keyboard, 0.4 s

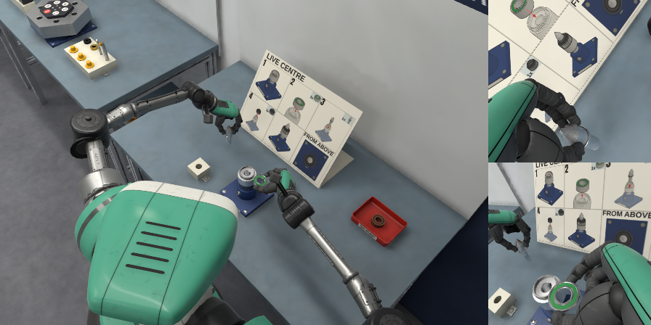R 49 994 715, -67 61 42, 54 2 84, 22, tips 15 22 124, 14 72 125, 6 45 63, -10 42 56, -22 42 51. L -55 1064 982, -1 100 1, -95 0 -31, 18, tips 14 -29 124, 23 -62 125, 6 -62 125, -10 -43 56, -22 -42 51. Base. Camera 1170, 0 78 62, 100 0 0

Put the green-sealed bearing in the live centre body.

R> a31 f11 w54 x15 L> x15
